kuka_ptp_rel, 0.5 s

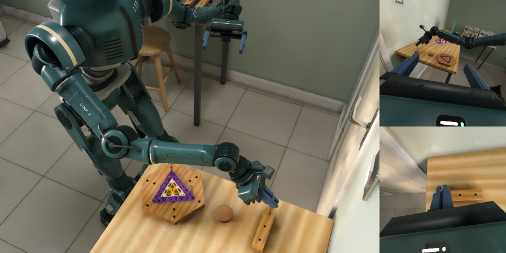R joints 59 9 -40 51 -146 55 5, 737 -111 891, 65 22 -72, 32 -95 0, 4. L joints -14 43 27 131 -64 63 -49, 355 212 1067, 41 -90 -13, -91 -41 -1, 110. Torso joints 387. Base. Camera 889 -725 1834, -40 55 -73, 81 58 0

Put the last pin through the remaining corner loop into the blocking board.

R: PTP_REL {A1 -6.34, A2 9.03, A3 2.77, A4 22.61, A5 0.40, A6 11.40, A7 4.22}
R: GRIP(0.4)
L: PTP_REL {A1 0.04, A2 0.07, A3 0.05, A4 0.08, A5 0.01, A6 -0.04, A7 0.14}
